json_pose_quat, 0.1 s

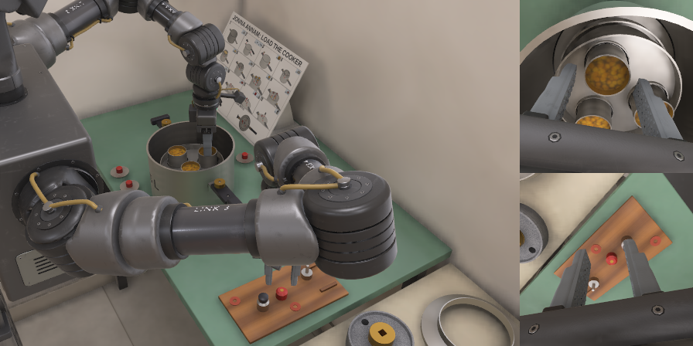R 400 -300 197, 0 0 -100, -85 53 0, 35. L 513 223 136, 0 0 -100, -49 -87 0, 60. Base. Camera -13 -851 988, 42 66 -62, 85 -52 3
{"right": {"position": [0.400, -0.300, 0.197], "rotation": [0.001, -0.486, 0.874, 0.000], "gripper": 0.035}, "left": {"position": [0.513, 0.223, 0.136], "rotation": [0.002, 0.968, -0.251, 0.001], "gripper": 0.060}, "base": [0.000, 0.000, 0.000]}

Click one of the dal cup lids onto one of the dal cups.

{"left": {"position": [0.543, 0.224, 0.176], "rotation": [0.001, 0.970, -0.242, 0.001]}}
